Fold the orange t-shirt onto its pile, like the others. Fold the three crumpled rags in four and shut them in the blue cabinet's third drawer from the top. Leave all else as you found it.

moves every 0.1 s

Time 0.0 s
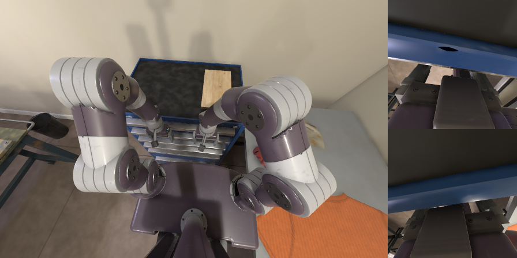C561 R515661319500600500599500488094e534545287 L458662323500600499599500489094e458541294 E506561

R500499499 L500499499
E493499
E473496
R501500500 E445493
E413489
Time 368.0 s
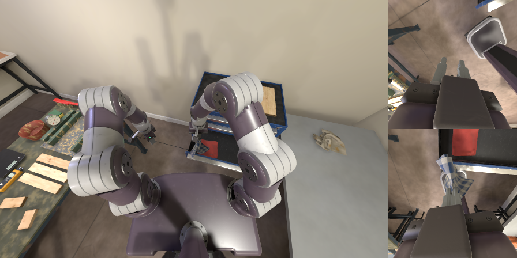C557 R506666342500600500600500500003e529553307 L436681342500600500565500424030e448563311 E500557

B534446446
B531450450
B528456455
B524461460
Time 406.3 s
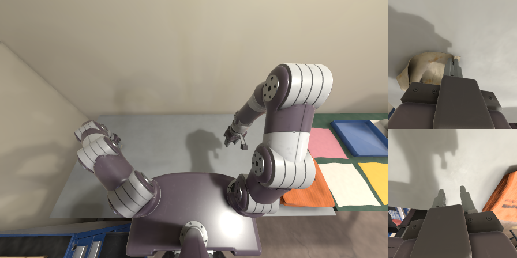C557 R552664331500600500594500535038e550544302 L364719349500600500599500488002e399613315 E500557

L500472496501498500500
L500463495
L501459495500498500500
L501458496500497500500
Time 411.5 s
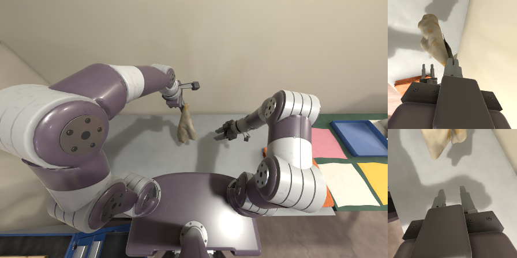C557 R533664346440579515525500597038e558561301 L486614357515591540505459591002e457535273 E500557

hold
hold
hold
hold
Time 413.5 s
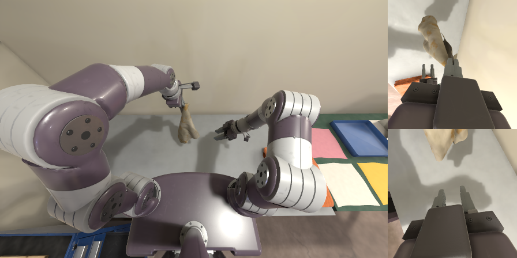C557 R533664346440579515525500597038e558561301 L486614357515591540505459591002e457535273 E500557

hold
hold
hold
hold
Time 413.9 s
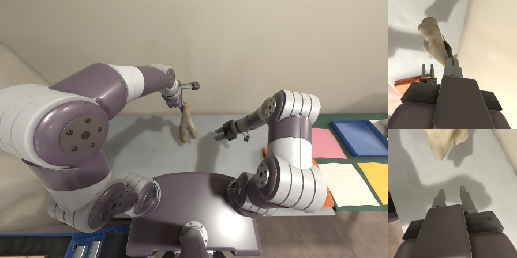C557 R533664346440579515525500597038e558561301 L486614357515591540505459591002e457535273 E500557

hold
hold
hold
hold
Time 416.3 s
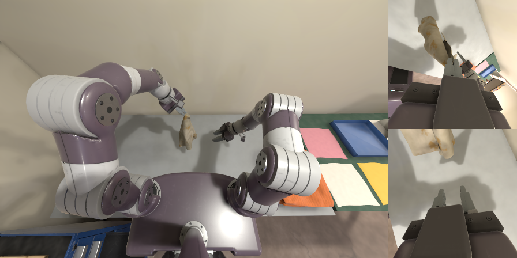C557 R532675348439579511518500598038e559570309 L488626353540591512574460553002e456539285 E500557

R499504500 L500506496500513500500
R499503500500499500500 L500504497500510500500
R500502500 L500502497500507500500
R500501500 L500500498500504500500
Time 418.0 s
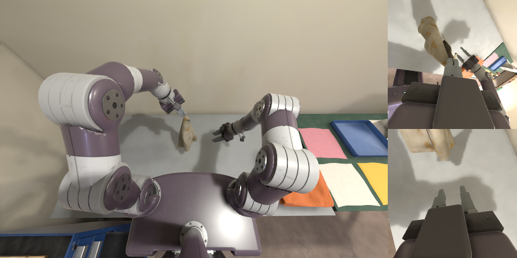C557 R531677349439579510517501599038e559571311 L488628352542591506581460542002e456540288 E500557

R499498499501499500500 L499500499502505502500
R498498499501499501500 L499500498502508503500
R498497499 L500500498502510504500
R498497499500500501500 L500501498502512504500
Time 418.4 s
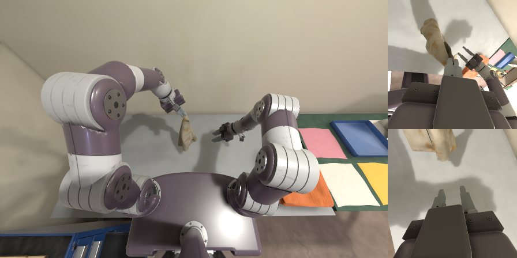C557 R531676349438578510516500599038e559571310 L488628352539592504587462532002e457541289 E500557

R498497499500499501500 L499501498502513504500
R498498500500499501500 L499501498502513504500
R498497500500499501500 L499501498502512504500
R497497499500499502500 L499501498502512504500
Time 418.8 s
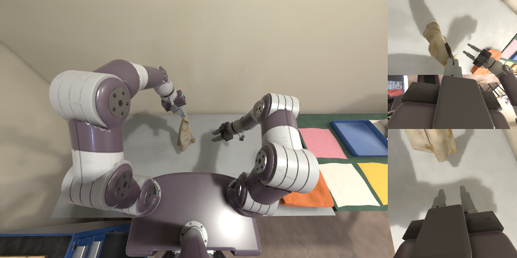C557 R530676349437577509515500599038e559571311 L488629351534594500593467514002e458541291 E500557

R497497499 L499500498502513504500
R498498499 L499500498503513504500
R498497499501500501500 L499501498503512504500
R498497499501499502500 L499501499502512504500
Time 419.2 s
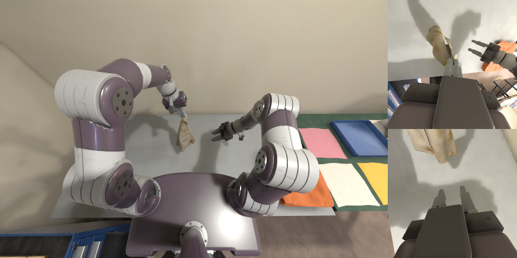C557 R529675349436576509514500599038e559571310 L487629351528596498596472495002e459542292 E500557

R498497499 L499500499502513504500
R498498500500499501500 L499500499502513505500
R497498500 L499501498502512504500
R497497499500499501500 L499501498503512504500
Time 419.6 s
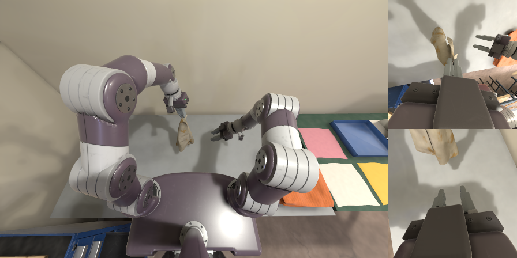C557 R528674349434575508513500599038e559571311 L487630351521598495595478477002e461541294 E500557

R498497499 L498500499503513504500
R498497499500500502500 L499500499502513504500
R497497500500500502500 L499501499502513504500
R498498500500499501500 L499501499502512504500
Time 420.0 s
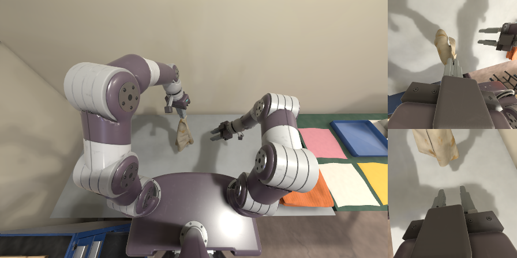C557 R528673349433573508512501599038e559571311 L487631351515599495589485458002e462540295 E500557

R498498499501499501500 L499500499503512504500
R497497499 L499500498503513505500
R497497499500499501500 L499500498502513505500
R498497499500499501500 L499500499502512504500
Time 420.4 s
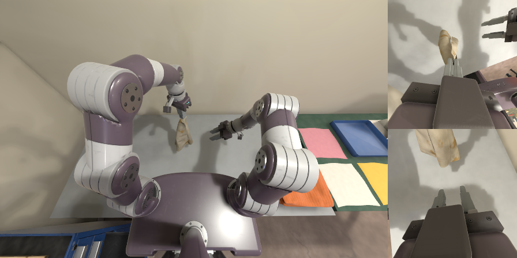C557 R527672350432573507511500599038e559571311 L487631351508600497581492442002e464540295 E500557

R498497499500499502500 L499501500502512504500
R498497499 L498501500502512504500
R498498499 L499500499502511504500
R498498499500500501500 L499500499502509503500
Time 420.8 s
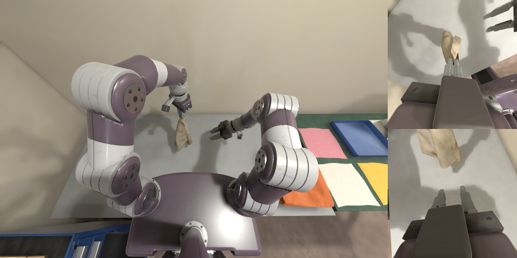C557 R526672349430571507510500600038e559571311 L486631351502600499570498429002e465540294 E500557

R498498499 L499500499502507502500
L499499499
hold
L499499499500500500500
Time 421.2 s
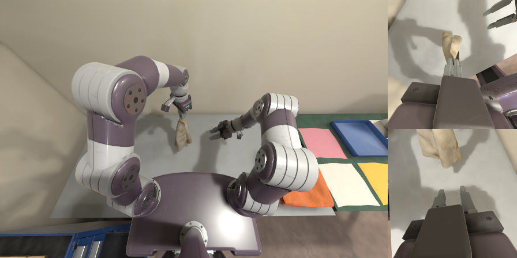C557 R526671350430571507510501600038e559571311 L486632351500600500565500424002e465540294 E500557

hold
hold
hold
hold
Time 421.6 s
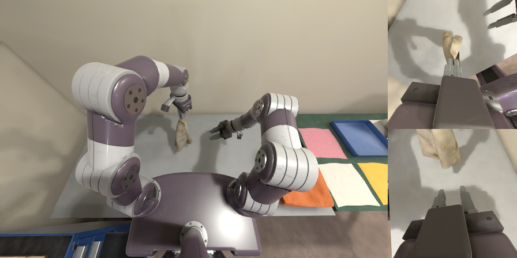C557 R526671350430571507510501600038e559571311 L486632351500600500565500424002e465540294 E500557

hold
hold
hold
hold
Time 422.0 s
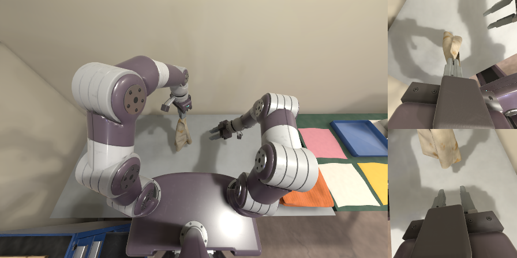C557 R526671350430571507510501600038e559571311 L486632351500600500565500424002e465540294 E500557

hold
hold
hold
R494502499501499500500
R488506499501498500504
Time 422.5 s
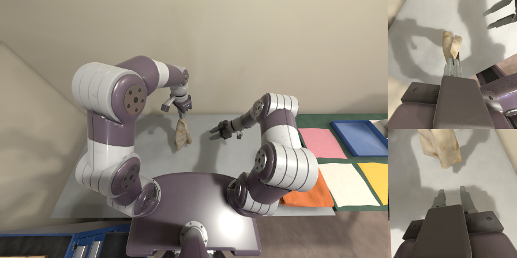C557 R525672350430571507509500600038e558572312 L486632351500600500565500424002e465540294 E500557

R482510498500497500500
R477513498500497501504
R474515498500497501500
R473516498500497500504
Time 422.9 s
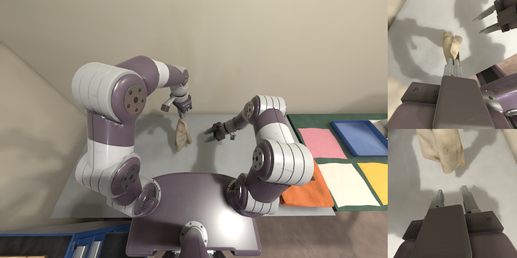C557 R516677349429570503505500600046e554577315 L486632351500600500565500424002e465540294 E500557

R473515497500497500500
R475514497501497501500
R480511498501497501500
R486508499
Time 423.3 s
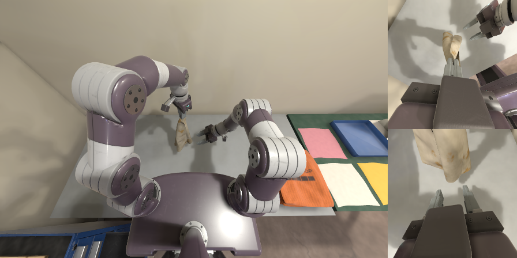C557 R506683349428570500500500600050e548582317 L486632351500600500565500424002e465540294 E500557

R492504499500499500500
R497500499500500500503
hold
hold
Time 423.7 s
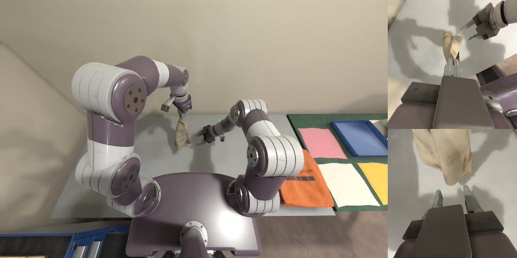C557 R503685349428570499499500600053e546583318 L486632351500600500565500424002e465540294 E500557

hold
R500500499
hold
hold
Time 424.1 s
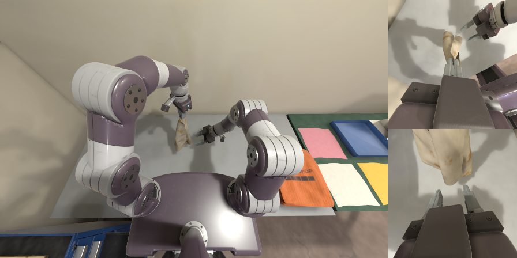C557 R503685349428569499499500600053e546583318 L486632351500600500565500424002e465540294 E500557

hold
R497500499
R493501499
R489502499
R486503499
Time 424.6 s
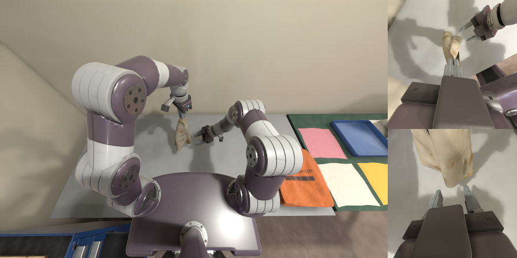C557 R501686349428569499499500600053e545584318 L486632351500600500565500424002e465540294 E500557

R484503499
R485503499
R488502499
R491502499
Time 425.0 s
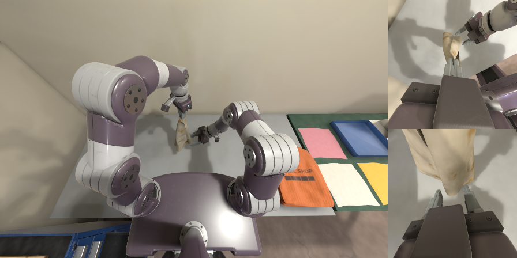C557 R495687349428570499499500600053e541586318 L486632351500600500565500424002e465540294 E500557

hold
hold
hold
R500499499500500500489
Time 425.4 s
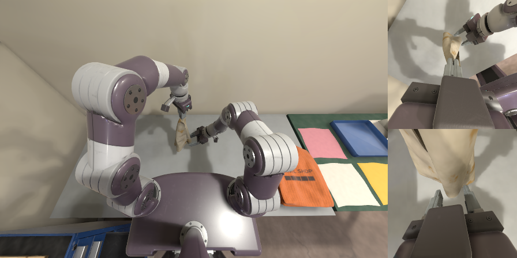C557 R494688349428569499499500600053e540586318 L486632351500600500565500424002e465540294 E500557

hold
hold
hold
R500499499500500500490
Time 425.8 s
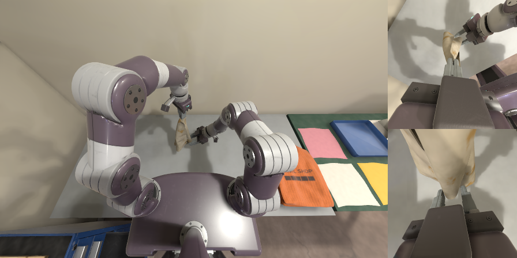C557 R494688349428569499499500600032e540586318 L486632351500600500565500424002e465540294 E500557

hold
hold
hold
hold
hold
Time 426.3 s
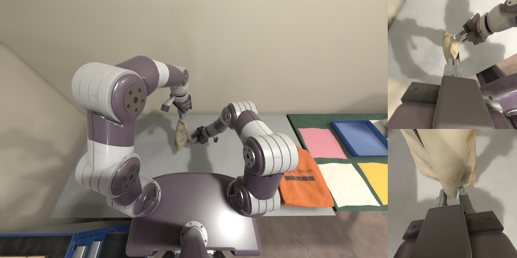C557 R494687349428569499499501600032e540586318 L486632351500600500565500424002e465540294 E500557

hold
hold
hold
hold
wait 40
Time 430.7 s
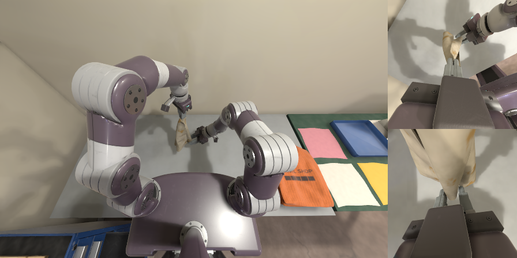C557 R494687349428569499499501600032e540586318 L486632351500600500565500424002e465540294 E500557

R500499499501500500490
hold
R500499499500500500497
hold
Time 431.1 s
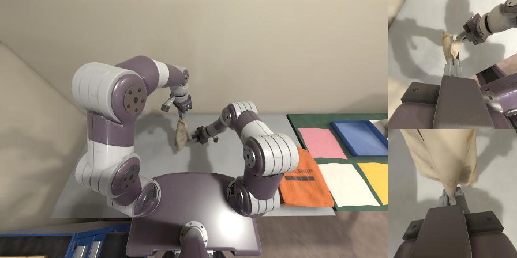C557 R494687349428569499499500600019e540586318 L486632351500600500565500424002e465540294 E500557

hold
hold
R500500499500500500491
hold
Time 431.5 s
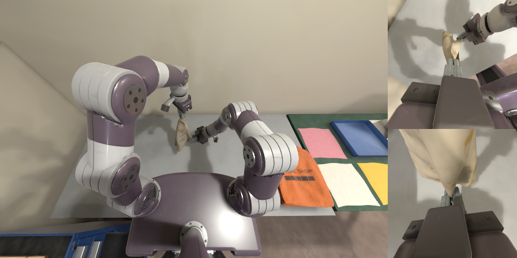C557 R494688349428569499499500600009e540586318 L486632351500600500565500424002e465540294 E500557

hold
hold
R500499499500500500495
R500499499500500500495
